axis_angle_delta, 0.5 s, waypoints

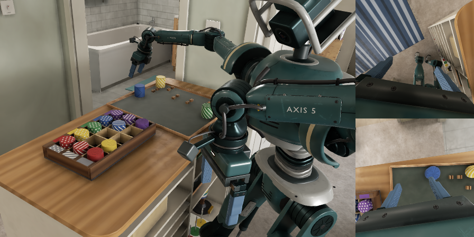R 344 -750 162, 27 -24 -93, -68 -74 0, 72. L 370 259 252, 0 0 -100, 0 -100 0, 110. Base. Camera 609 661 659, -30 -84 -46, -95 31 6

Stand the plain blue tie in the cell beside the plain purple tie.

right position: -3.4 -6.1 -4.9; rotation: -0.12 -0.10 -0.99 10.7
left position: 0.0 0.0 0.0
base: 0.0 0.0 0.0
